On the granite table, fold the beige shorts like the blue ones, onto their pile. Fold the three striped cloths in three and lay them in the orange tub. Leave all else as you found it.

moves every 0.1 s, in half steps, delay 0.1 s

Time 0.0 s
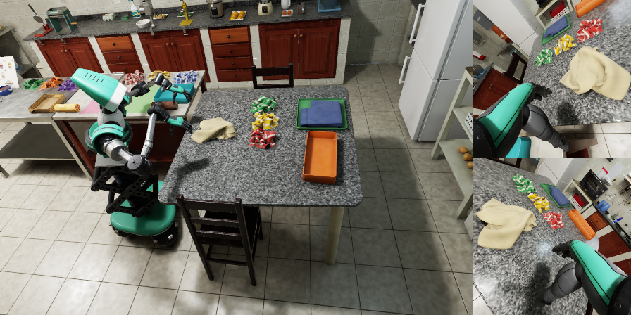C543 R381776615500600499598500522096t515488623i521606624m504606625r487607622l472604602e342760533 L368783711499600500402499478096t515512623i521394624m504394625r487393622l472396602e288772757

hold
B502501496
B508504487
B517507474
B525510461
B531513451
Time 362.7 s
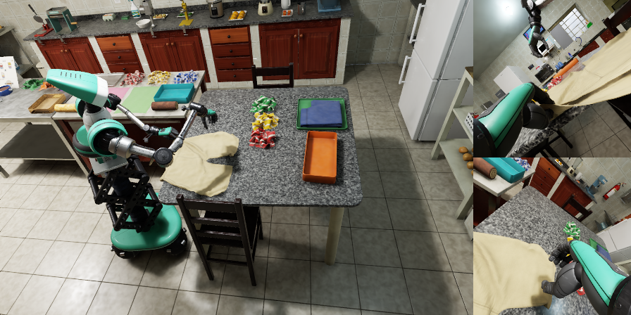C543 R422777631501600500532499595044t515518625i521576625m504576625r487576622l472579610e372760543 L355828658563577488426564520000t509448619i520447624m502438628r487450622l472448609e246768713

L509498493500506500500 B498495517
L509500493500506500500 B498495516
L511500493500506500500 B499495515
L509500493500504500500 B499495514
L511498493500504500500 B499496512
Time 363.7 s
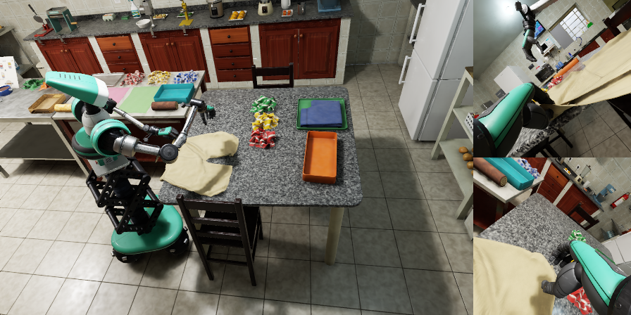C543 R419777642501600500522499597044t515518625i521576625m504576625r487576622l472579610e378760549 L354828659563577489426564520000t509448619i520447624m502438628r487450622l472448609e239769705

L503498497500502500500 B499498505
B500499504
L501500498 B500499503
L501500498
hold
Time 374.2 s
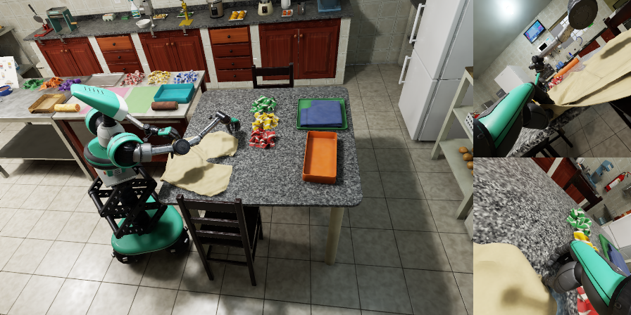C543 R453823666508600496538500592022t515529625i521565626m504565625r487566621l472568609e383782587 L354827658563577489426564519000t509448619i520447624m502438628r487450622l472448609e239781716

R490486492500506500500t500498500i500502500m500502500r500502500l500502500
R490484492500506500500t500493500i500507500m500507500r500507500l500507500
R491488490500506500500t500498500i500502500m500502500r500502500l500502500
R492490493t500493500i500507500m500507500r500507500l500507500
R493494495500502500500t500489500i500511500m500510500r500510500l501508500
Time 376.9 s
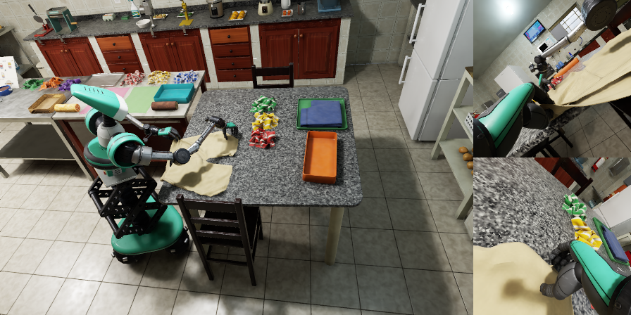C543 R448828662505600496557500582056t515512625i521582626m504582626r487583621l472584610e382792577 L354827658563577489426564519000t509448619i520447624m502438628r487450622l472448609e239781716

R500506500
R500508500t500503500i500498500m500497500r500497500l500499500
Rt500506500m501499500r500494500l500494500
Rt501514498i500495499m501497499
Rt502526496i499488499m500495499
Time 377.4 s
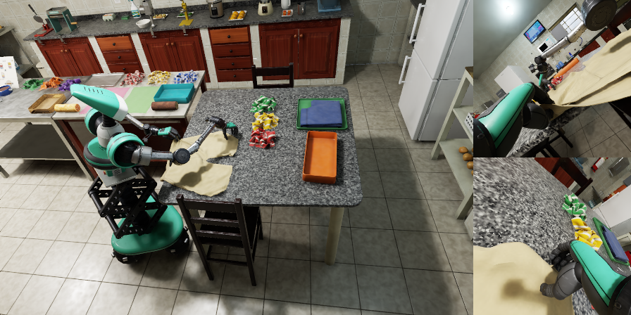C543 R448828662505600497557500582053t515513624i521582626m504581626r487579621l472581610e382792578 L354827658563577489426564519000t509448619i520447624m502438628r487450622l472448609e239781715

Rt503537490i499481497m500490498r500498500l500498500
Rt503533489i499481497m500489498r500496500l500496500
Rt498487503i501501501m500500501r500498500l500499500
R499504497t498484506i501504501m500502501r500495500l500495500
Rt498490505i500502501m500501501r500492500l500492500
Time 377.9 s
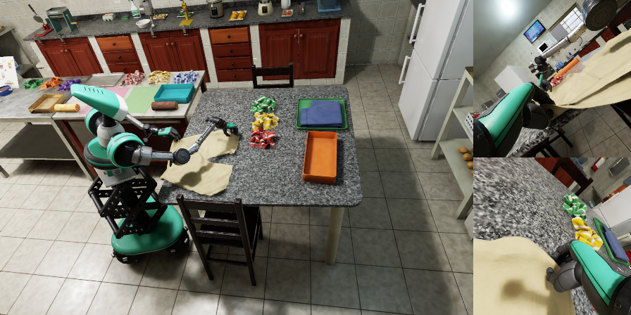C543 R448829662505600497557500582009t517544618i520565624m504571624r487574621l472576610e382793578 L354827658563577489426564519000t509448619i520447624m502438628r487449622l472448609e240781716

R499508497t500502501i500497500r500493500
Rt499490502i500501500m500497500r500499500l500500499
Rt499487502i500502501r500503500l500503500
R502500501t499485503r500503500
Rt500486502
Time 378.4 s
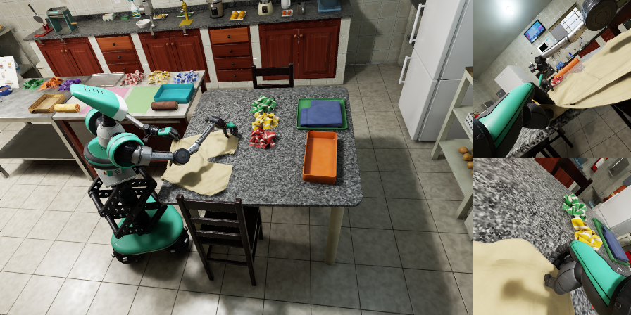C543 R448828662505600497557500582026t515529623i521569625m504571625r487570621l472572609e382793577 L354827658563577489426564519000t509448619i520447624m502438628r487450622l472448609e239781716

Rt500489501 L500498500
R499504497
hold
hold
Rt501499501
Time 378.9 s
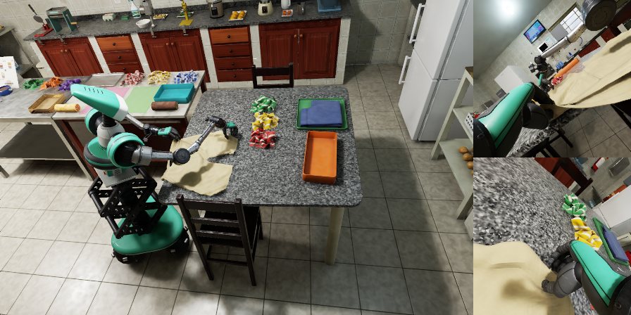C543 R448828662505600496557500582036t514519624i521570626m504570625r487570621l472573610e382792578 L354827658563577489426564519000t509448619i520447624m502438628r487450622l472448609e239781716

Rt501500501
Rt501501501
Rt501501500
Ri500501500r500501500l500501500
R499506497
R497508497t501501500
R497508497t501502500
R497508497t501502500i500499500m500501501r500496500l500496500
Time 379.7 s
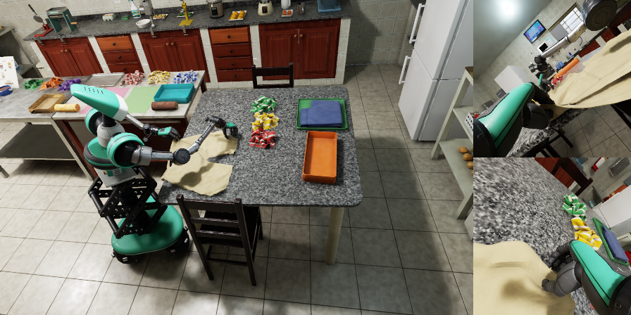C543 R448828661505600496557500582035t515521625i521570626m504570625r487571621l472573610e382793577 L354827658563577489426564519000t509448619i520447624m502438628r487450622l472448609e239781716

Rt501511498i500494499m500498500r500494500l500493500
Rt501503500i500497500r500498500l501499500
Rt501508498i500496499r500497500l501497500
Rt502517496i500491498m500495499r500497500l500497500
R500508500t501500500i500499500m500501500r500499500l500498500
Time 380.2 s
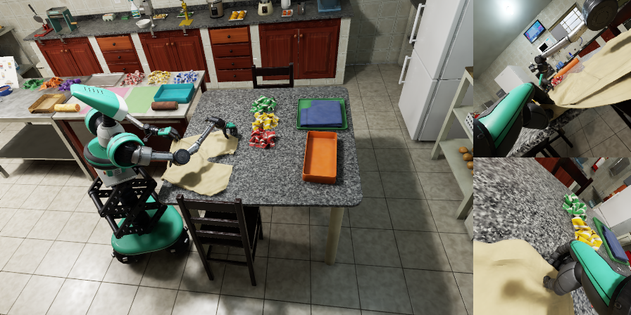C543 R447828661505600496557500582026t515527624i521567625m504569625r487567621l473570610e382793577 L354827658563577489426564519000t509448619i520447624m502438628r487450622l472448609e239781716

Rt500502500i500498500m500499500r500497500l500497500
R500506500t500502500i500498500m500498500r500496500l500496500
R499508497t500501501i500497500m500497500
Rt500498501i500499500m500499500
R501510498m500499500r500498500l500498500
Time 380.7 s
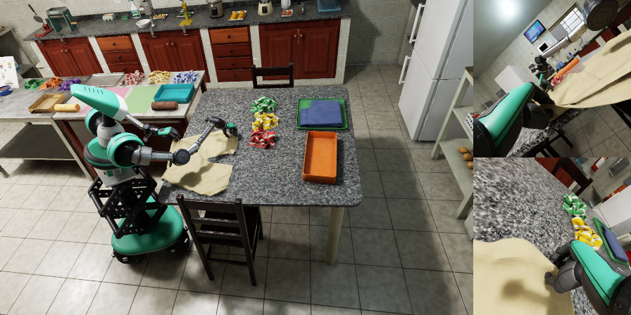C543 R447828661505600497557500582013t515535622i521561625m504566625r487562622l472563610e382793577 L354827658563577489426564519000t509448619i520447624m502438628r487450622l472448609e239781716

R500510500r500498500
Rt500497501
Rt500496501i500501500r500501500l500502500
Rt499498502i500499501m500496501
hold
Rt500500501i500498500m500499500r500499500l500498499
Rt502516494i500489496m500495497r500496500l500495499
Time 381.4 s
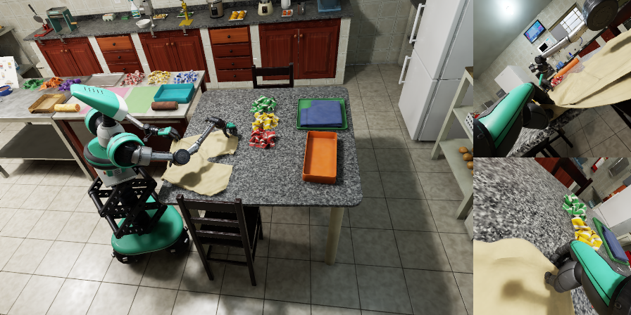C543 R447828661505600497557500582012t515535623i521562626m504563626r487561622l472564610e382793577 L354827658563577489426564519000t509448619i520447624m502438628r487450622l472448609e239781716

Rt504529487i499482493m500491496r500495500l500495500
Rt504533483i499481492m500490496
hold
hold
Ri499481492m501491496r500499500l500499500
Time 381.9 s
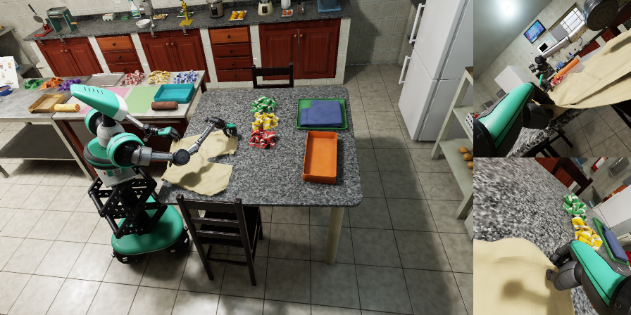C543 R447828661505600497557500582003t516542622i521559625m504560624r487556622l472558609e381793577 L354827658563577489426564519000t509448619i520447624m502438628r487450622l472448609e239781716

Rt504529484i499480492r500498500
Rl500498500
Rt504529484m500490496
Rt504530484
hold
Ri496480491r500499500
R500504500i496479491m501489496 L500498500503502499500
R501494498498498499500l501499500 L501492498506506496500
R501476496498496499500r500499500 L501486496511510493500
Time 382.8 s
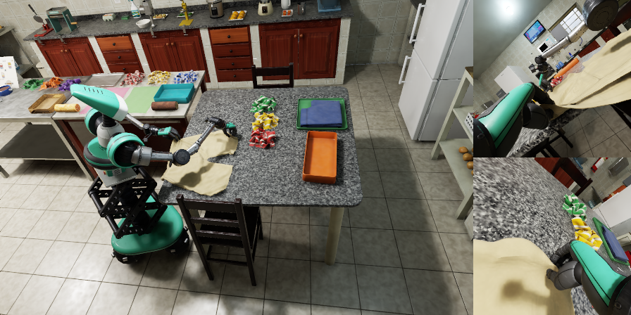C543 R447828661505600497557500582002t514543622i518559625m503560625r487555622l472556609e381793577 L354827658563577489426564520000t509448619i520447624m502438628r487449622l472448609e239781716

R499458496498496499500t506530484i503477491 L500480494516514491500
R499448497499494497500r500499500 L498478493519518490500
R499448497499494497500 L496478492519518488500
R499454496498494499500i501476490m501489495r500499500l500499500 L498482495519518488500
R500458494500496500500t504530483 L498484493519518490500
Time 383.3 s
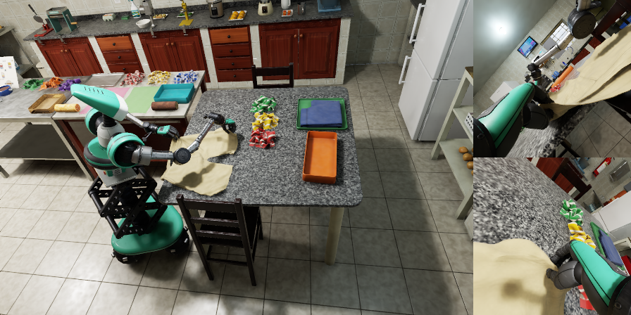C543 R447819660507600496554500584002t516543622i519560626m504559625r487554622l473555609e383790576 L354822657568572491435566538000t509448619i520448624m502438628r487450622l472448609e238780716

R498462493500496500500r500499500 L498486493520520490500
R496464494500496500500 L496486492520520490500
R495464496500496500500m500488495 L496488492520518492500
R496466494500496500500t503531483 L498490493520518492500
R496470492 L498490493520520490500
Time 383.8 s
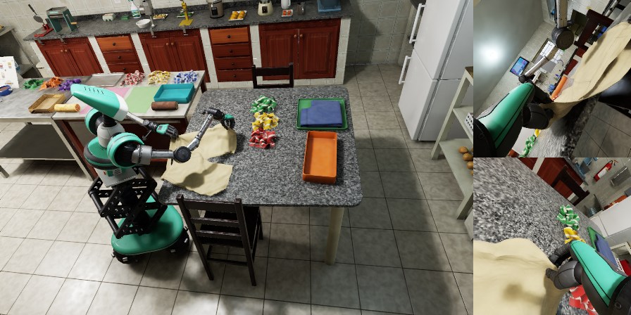C543 R447809659507600496550500586002t517543622i524559626m504560626r487553622l473554609e385787576 L354818655573568491449562559000t509448618i520448624m502438628r487450622l472448609e237779716

R494472492500496500500r501499499 L498490495520520490500
R494470494m501487494l500499500 L498490495520518490500
R494470492500496500500i496476489 L498490493520518490500
R494470492500496500500r500499500 L497490490520520492500
R495468490500496500500 L497488490522520493500
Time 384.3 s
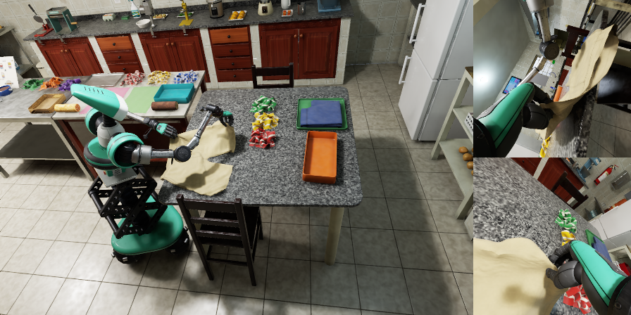C543 R445801657508600496548500588002t517543622i523560626m503560626r488552621l473553609e386785575 L354816654577563490466553577000t509448618i520449624m502438628r487450621l472448609e236782715

R493466489500496500500 L498488493522518491500e506504500
R494466487500496500500 L496490492522516491500
R492466487499494502500 L496492492522516491500
R493466485 L497488490522516491500
R493468483500496500500 L497490490522516493500
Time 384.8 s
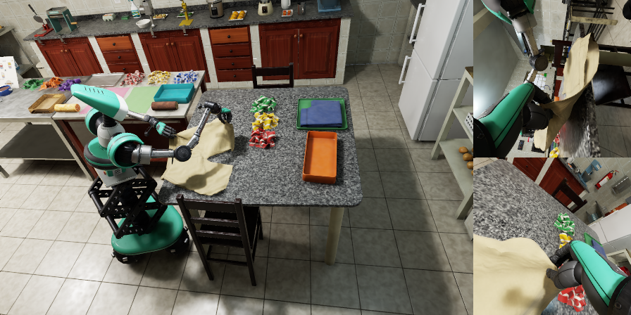C543 R444793654508600496544500590001t516543622i520560626m503559626r488552622l473553609e387782573 L353813652580559490483538591000t509448618i520449624m502438628r487450621l472448609e237782715

R493466483500494500500 L497490490524516494500
R492466482500494500500 L497490490524518492500i500516492
R492466480500496500500 L497490490522518491500
R493470483500496500500 L498492493520514492500
R495474485500496500500 L499492496515510493500
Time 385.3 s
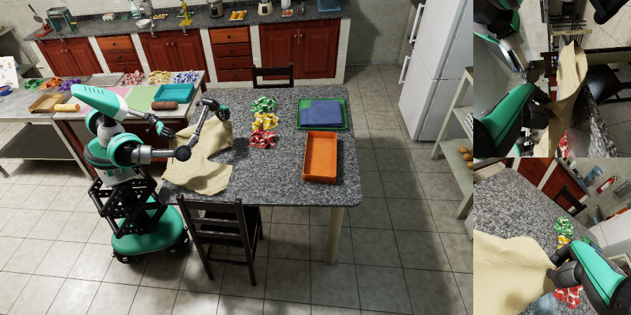C543 R442785650508600497540500591001t516543622i520560626m503559626r488552622l473553609e388780571 L353811649583555489500520598000t508447618i520450623m502437628r487450621l472448609e240780716

R495484490 L499496497510508497500
L498498499504504499500
hold
hold
hold
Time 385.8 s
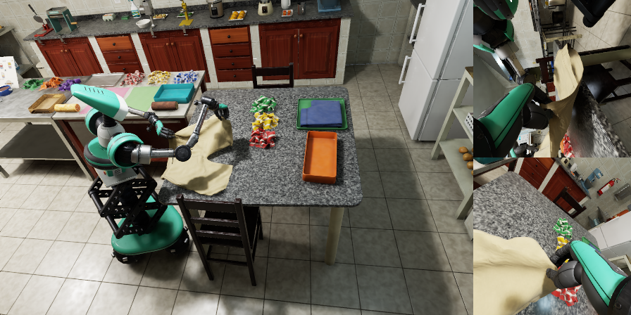C543 R441781647508600497539500592001t516543622i520560626m503559626r488552622l473553609e389779570 L353810649584553489506512599000t508447618i520450623m502437628r487450621l472448609e241780716

hold
hold
hold
hold
R500500500e499494496
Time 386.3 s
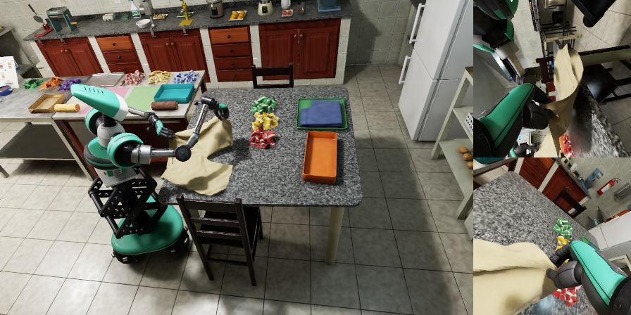C543 R441781647508600497539500592001t516543622i520560626m503559626r488552622l473553609e389779570 L353810649584553489506512599000t508447618i520450623m502437628r487450621l472448609e241780716

Re498490495 L500500500
R500500500e494486494 Le498492493
Re491486495 L499502497e497490490
Re489482494 Le497486490
R500502500e487478493 Le496482488
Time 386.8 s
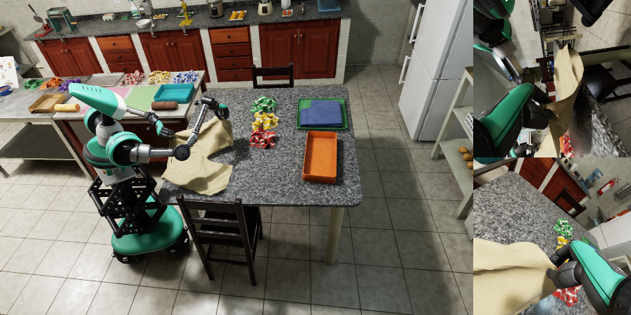C543 R441781648508600497539500592001t516543622i520560626m503559626r488552622l473553609e388776569 L353810649584553489506512599000t508447618i520450623m502437628r487450621l472448609e241778715

Re486474493 Le496478486
Re484470492 Le495476483
Re482468491 Le496476482
Re481466493 L500502500e496476482
Re481466493 Le496476482
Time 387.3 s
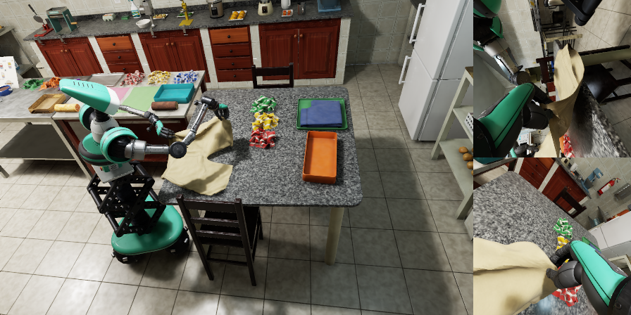C543 R441782648508600497539500592001t516543622i520560626m503559626r488552622l473553609e384769567 L353810649584553488506512599000t508447618i520450623m502437628r487450621l472448609e240773712

R498502499e483466494 Le496476482
Re482466496 L499500502e496476482
Re484466497 Le498476482
R500498500e486466497 Le498478482
Re487470500 Le498482482
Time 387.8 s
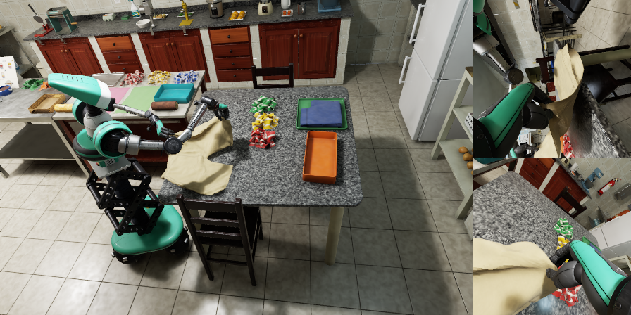C543 R441782648508600497539500592001t516543622i520560626m503559626r488552622l473553609e379760566 L353810649584553488506512599000t508447618i520450623m502437628r487450621l472448609e239767707

Re489474500 L500498500e499484485
Re492478499 L500498500e500486487
R500496500e494482500 Le499488491
Re496486501 L500496500
hold
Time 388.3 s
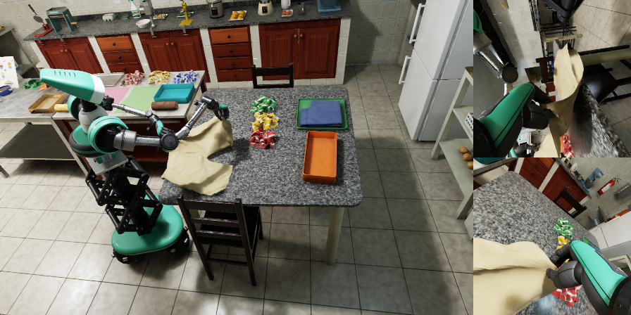C543 R441782648508600497539500592001t516543622i520560626m503559626r488552622l473553609e377754565 L353810649584553488506512599000t508447618i520450623m502437628r487450621l472448609e239763703

hold
hold
hold
hold
hold
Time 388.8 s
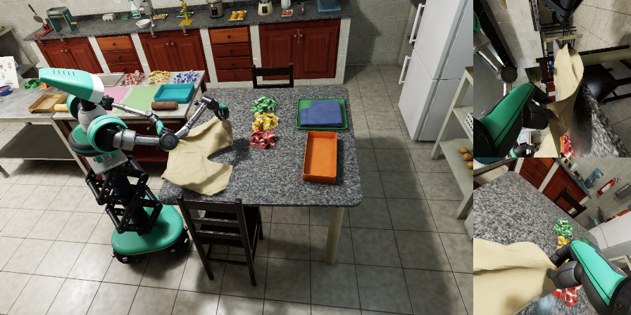C543 R441782648508600497539500592001t516543622i520560626m503559626r488552622l473553609e376753565 L353810649584553488506512599000t508447618i520450623m502437628r487450621l472448609e239762702

B499499500
B496496500
B490490500
B482482500
B475475500
B470470500
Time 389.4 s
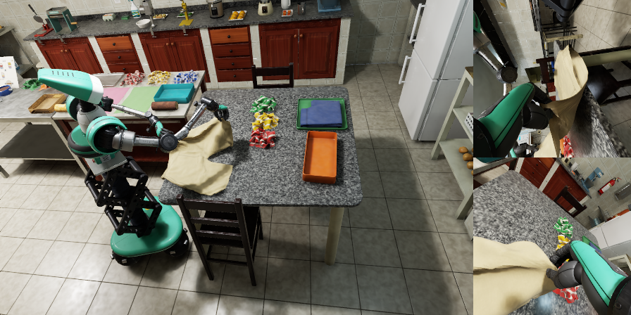C543 R441782644508600496539501592001t516543622i520560626m503559626r488552622l473553609e376753560 L352810644584553488506512599000t508447618i520450623m502437628r487450621l472448609e239762697

B466467500
R499498497 B463464500
B462463500
L498498499 B463463500
B465465500
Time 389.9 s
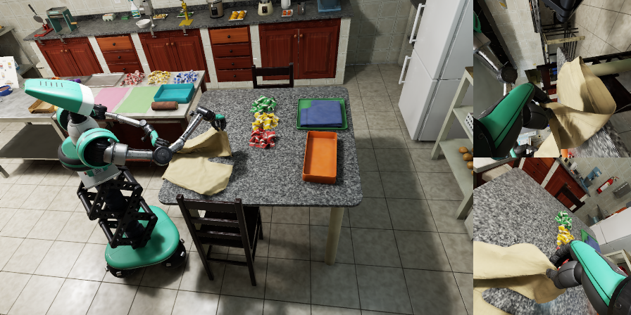C543 R437781618508600497539500592001t516543622i520560626m503559626r488552622l473553609e372753535 L349810619584553488506512599000t508447618i520450623m502437628r487450621l472448609e235762673

B468469500
B473474500
B479480500
B486486500
B493493500
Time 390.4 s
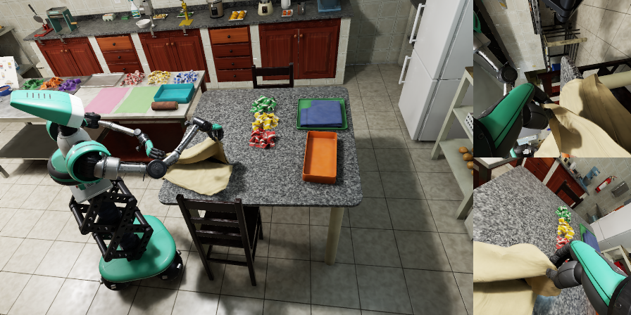C543 R434781596508600497539500592001t516543622i520560626m503559626r488552622l473553609e370753514 L346810597584553489506511599000t508447618i520450623m502437628r487450621l472448609e232762651

hold
hold
hold
hold
hold
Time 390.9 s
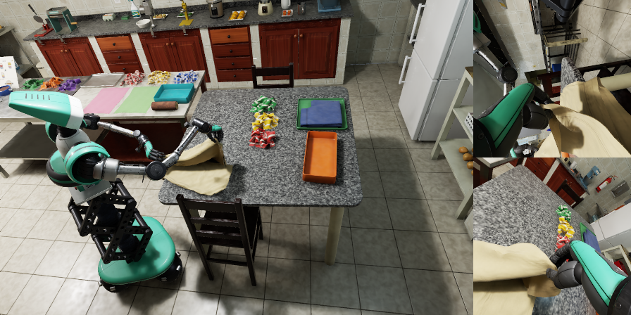C543 R434782594508600497539500592001t516543622i520560626m503559626r488552622l473553609e369753512 L345810596584553488506512599000t508447618i520450623m502437628r487450621l472448609e232762649

hold
hold
hold
hold
hold
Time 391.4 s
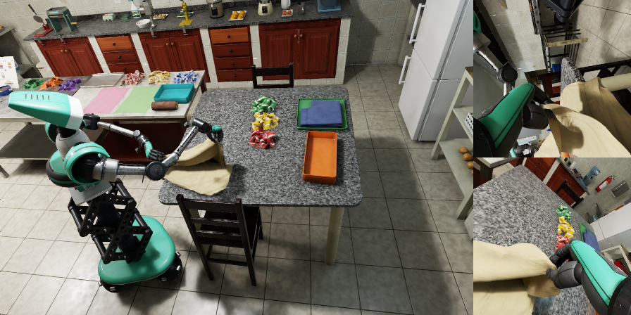C543 R434781594508600497539500592001t516543622i520560626m503559626r488552622l473553609e369753512 L345810595584553488506512599000t508447618i520450623m502437628r487450621l472448609e232762649

hold
hold
hold
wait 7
R499504491 L499500497505502498500
R498512482497500501500 L498502495510506497500
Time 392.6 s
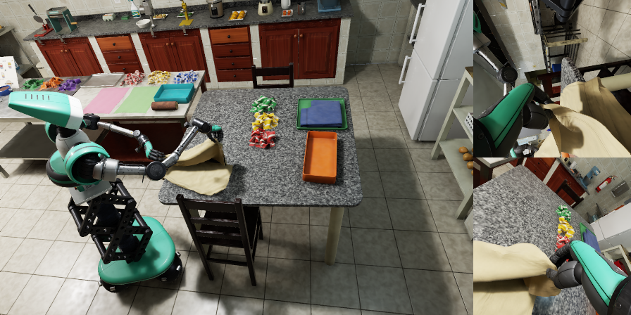C543 R434781594508600497539500592001t516543622i520560626m503559626r488552622l473553609e369753512 L345810595584553488506512599000t508447618i520451623m502437628r487450621l472448609e232762649

R498520470495500502500 L496506492517510495500
R498526463493502502500 L495508490520512492500
R500530460492502504500 L495510490522514491500
R498530459492500504500 L495510490524514494500
R498530459494500504500 L495510490524514494500
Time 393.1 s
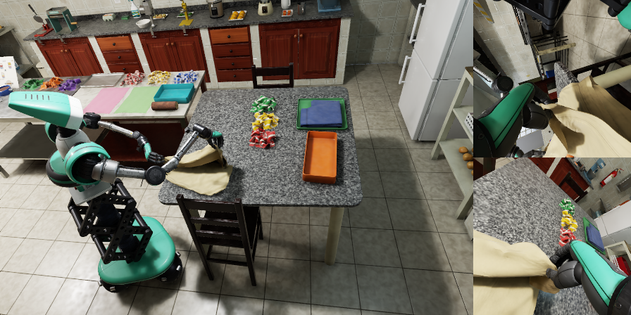C543 R434788585506599492539505592001t516543622i520560626m503559626r488552622l473553609e369756506 L344812593586550488516495599000t508447618i520451623m502437628r487450621l472448609e234761650

R495530460495500502500 L496510492522512493500
R495530460493502502500 L494510492522512491500
R495530460492502504500 L494510492522512491500
R496530458492500504500 L494510492522512491500
R495532460492500504500 L496512492522512491500
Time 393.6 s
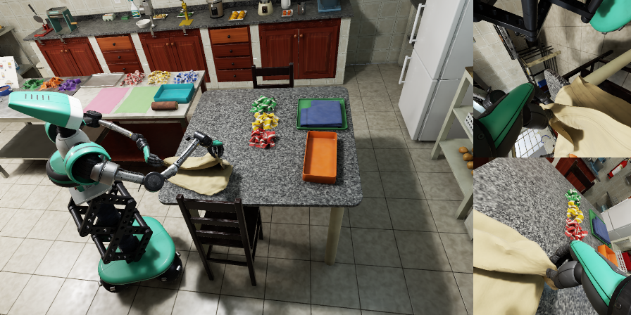C543 R432796575503599486540512591001t516543622i520560626m503559626r488552622l473553609e368759499 L343815591588546488526474593000t508447618i520451623m502437628r487450621l472448609e236759651

R497532461492500504500 L497512490522512491500
R495532460492500504500 L494512492522510491500l500501500
R495532460492500504500 L494512492522510491500
R495532460492500504500 L496512494522510491500
R495532460492498504500 L496512494523510489500
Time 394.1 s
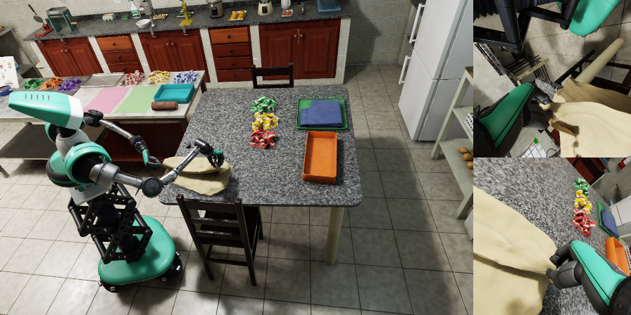C543 R431804564500598479539519590002t516543622i520560626m503559626r488552622l473553609e366761493 L343818589591540488532454583000t508447618i520451623m502437628r487450621l472448610e238758651

R495532460490498503500 L496512494523510489500
R494532462490500503500 L496514494521510488500
R494532464490500503500 L496514494523510489500
R494532464492498504500 L493514495524508487500
R494532464492498504500 L495512496524506487500
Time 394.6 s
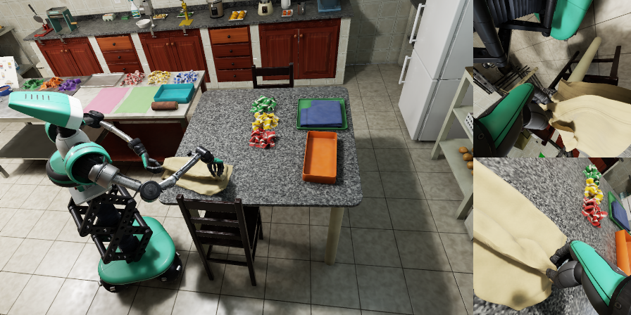C543 R430813554498596472538527589002t516543622i520560626m503559626r488552622l473553609e364763488 L342821587593533487533435568000t508447618i520451623m502437628r487450621l472449609e239759650

R493530466490498503500 L495512496522506487500i500514493
R493532466490498503500 L496514494522508487500
R495532466490500503500 L495514496524508487500
R494530468490500503500 L496514499524506487500m503518492
R494524475493498502500 L496510499519504490500
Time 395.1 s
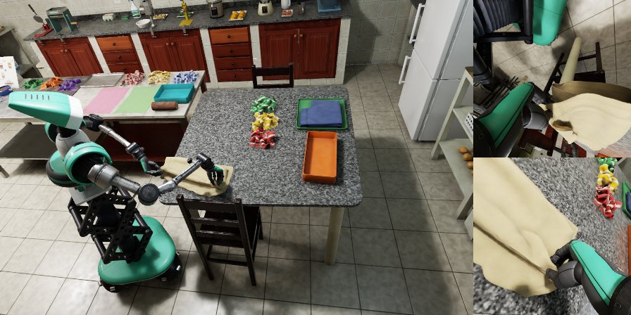C543 R428821545495593465536535587002t516543622i520560626m503559626r488552622l473553609e363764484 L341824586596525487528419551000t508447618i520452623m502437628r487450622l472449609e237764648

R494518481496498501500 L496508499513504492500
R498510489 L496504501
R500506494497500501500
hold
hold
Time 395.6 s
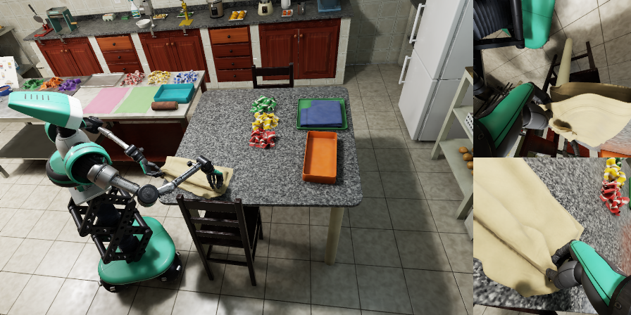C543 R427824542495592462535537586002t516543622i520560626m503559626r488551622l473553609e362764483 L340826586597521486525414544000t508447618i520452623m504437628r487449622l472449609e235767646

L500500500500500500500
Le503496503
hold
hold
hold
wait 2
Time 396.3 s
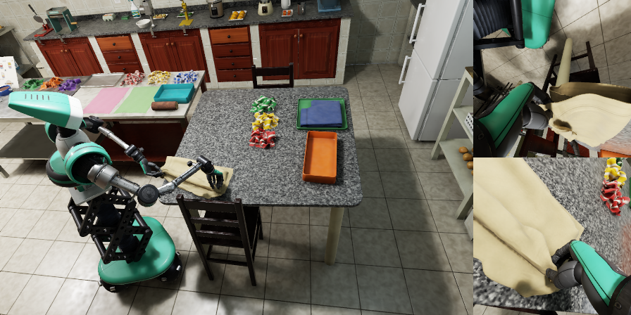C543 R427824542495592462535537586002t516543622i520560626m503559626r488551622l473553609e362764483 L341826586597521486525414544000t508447618i520452623m504437628r487449622l472449609e236766646

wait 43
R500500500
hold
hold
hold
R501502498500500500500t504531482
Rt503526487i500479492m501490496r500501500l500501500
Rt501510496i500488496m501494498r500504500l500504500
Rt499492501i500500499m501502499r500508500l500507500
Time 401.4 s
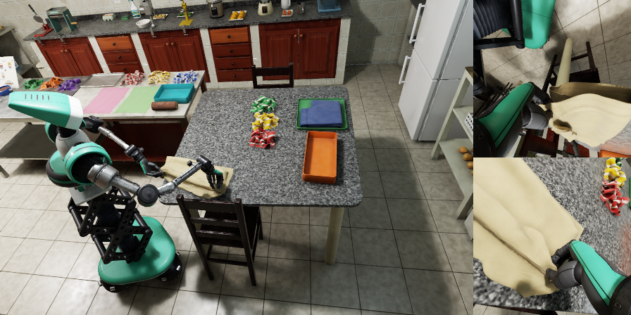C543 R427823542495592462535537586002t517543622i521560626m503559626r488552622l473553609e362764483 L341826586597521486525414544000t508447618i520452623m504437628r487449622l472449609e236766646

Rt498489502i498502499m501503499r500508500l500507500
Rt497488502i499503499r500507500l500506500
Rt498491501l500505500
Rt499497500
Ri500501500m500501500r500502500l500503500
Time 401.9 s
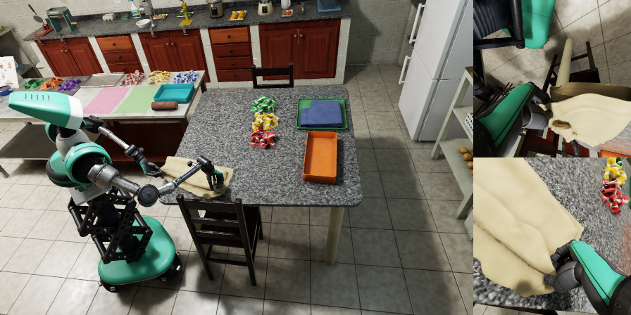C543 R427824542495592462535537586017t515530625i521562625m504562625r488561621l473562609e362764483 L340826586597521486525414544000t508447618i520452623m504437628r487449622l472449609e236766646

Rt500499500i500503500m500504500r500504500l500504500
Rl500504500
hold
Rt500498500i500502500r500502500l500502500
Rt500496500i500504500m500504500r500504500l500504500
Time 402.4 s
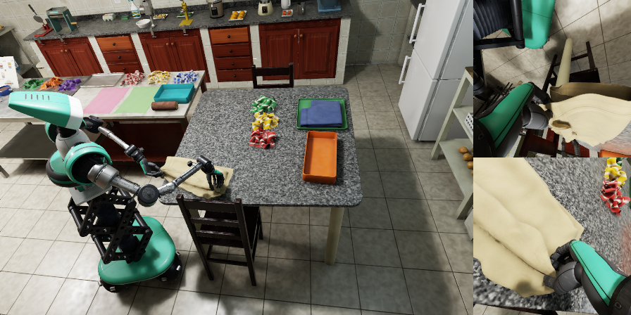C543 R427824542495592462535537586022t515528624i521565625m504566625r488566621l473568609e362764483 L340826586597521486525414544000t508447618i520452623m504437628r487449622l472449609e236766646

hold
hold
hold
R498492493505500498500t500498500i500502500m500502500r500502500l500502500
R495484483510500495500m500501500l500501500
